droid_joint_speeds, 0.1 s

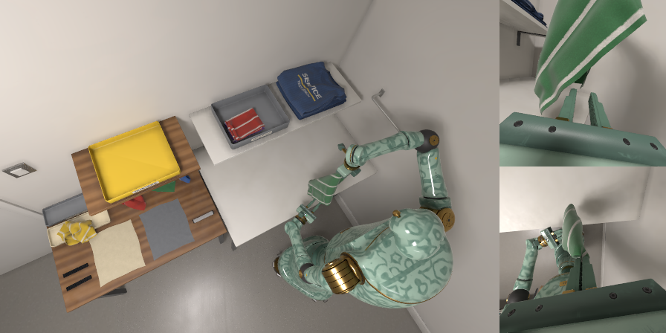R joints 119 18 -100 102 155 -114 109, 367 -63 1257, -8 -15 -98, 17 -98 14, 2. L joints 1 4 -23 65 144 -72 -109, 346 -25 910, 31 -94 16, -95 -31 -1, 24. Torso joints 468. Base. Camera 210 603 2344, 32 -24 -92, -45 -89 7

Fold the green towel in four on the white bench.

[0.00, 0.00, 0.00, 0.00, 0.00, 0.00, 0.00, 0.97, 0.07, -0.13, -0.04, -0.04, -0.13, 0.12, -0.01, 0.78, 0.000, 0.000, 0.000, 0.00]
